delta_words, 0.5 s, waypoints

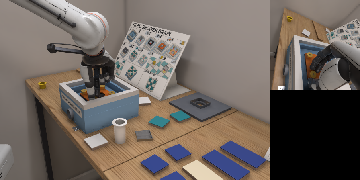R -147 393 826, 0 100 0, -4 0 100, 25, tips 21 43 176, 33 90 177, 9 90 178, -14 57 93, -30 55 84. Base. Camera 492, 0 41 91, 100 -1 0

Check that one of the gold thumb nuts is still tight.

R right 1 down 3 cw 10 close 24t502513497i500496499m500492498r500500499l501501499
